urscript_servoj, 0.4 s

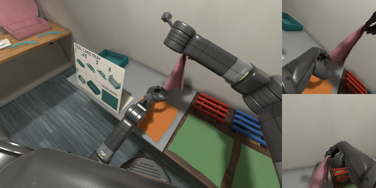R joints 80 14 -71 93 21 -113 111, 582 -71 1136, 46 5 -89, 58 -77 26, 0, tips 14 47 121, 25 54 125, 5 54 125, -13 48 122, -27 50 110. L joints -1 3 -27 113 -7 -37 86, 466 -14 949, 47 -81 -35, -87 -49 -2, 35, tips 15 -22 125, 21 -72 125, 4 -72 125, -13 -72 122, -28 -74 109. Torso joints 359. Base. Head 14 52. Camera 67 17 1443, 59 15 -79, 24 -97 0
servoj([1.4019, 0.2462, -1.2313, 1.6228, 0.3580, -1.9672, 1.9449]) # right
rq_move(255) # right
set_thumb([0.014, 0.047, 0.121]) # right
set_index([0.025, 0.054, 0.125]) # right
set_middle([0.005, 0.054, 0.125]) # right
set_ring([-0.013, 0.048, 0.122]) # right
set_little([-0.027, 0.050, 0.110]) # right
servoj([-0.0132, 0.0505, -0.4627, 1.9780, -0.1288, -0.6448, 1.4968]) # left
rq_move(162) # left
set_thumb([0.015, -0.022, 0.125]) # left
set_index([0.021, -0.072, 0.125]) # left
set_middle([0.004, -0.072, 0.125]) # left
set_ring([-0.013, -0.072, 0.122]) # left
set_little([-0.028, -0.074, 0.109]) # left
set_torso([0.359])
set_base([0.000, 0.000, 0.0000])
set_head([0.2453, 0.9088])

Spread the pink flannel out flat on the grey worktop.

set_thumb([0.019, 0.071, 0.108]) # right
set_index([0.019, 0.036, 0.117]) # right
set_middle([0.005, 0.045, 0.120]) # right
set_little([-0.027, 0.050, 0.109]) # right
servoj([0.1100, 0.2478, -0.6535, 1.9787, -0.2941, -0.6996, 1.8904]) # left
set_thumb([0.015, -0.021, 0.125]) # left
set_middle([0.004, -0.071, 0.125]) # left
set_little([-0.028, -0.075, 0.109]) # left
set_base([0.000, 0.000, 0.0004])
